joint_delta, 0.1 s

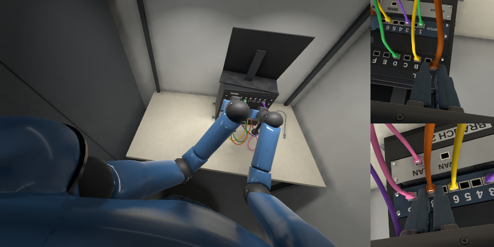R joints 1 22 98 7 -71 -6, 711 -203 147, 75 10 -66, -11 99 4, 11. L joints -37 29 110 -29 -94 25, 608 -51 266, 78 1 -63, -3 100 -1, 11. Torso joints 665. Base. Camera 99 22 742, 56 19 -81, 32 -95 0

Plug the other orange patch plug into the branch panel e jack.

R507498497520515455495 L501501498501501500495
